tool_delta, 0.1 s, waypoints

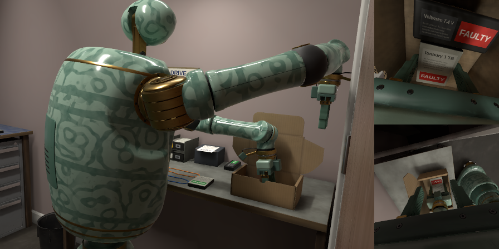R 429 123 901, -1 100 1, -48 0 -88, 54. L 314 387 993, 17 98 -9, 49 0 87, 69. Base. Camera 410, 1 16 99, 100 -5 0

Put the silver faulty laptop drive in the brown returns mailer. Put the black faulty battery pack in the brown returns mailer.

R500500500 L501500505500500501510 B500500499
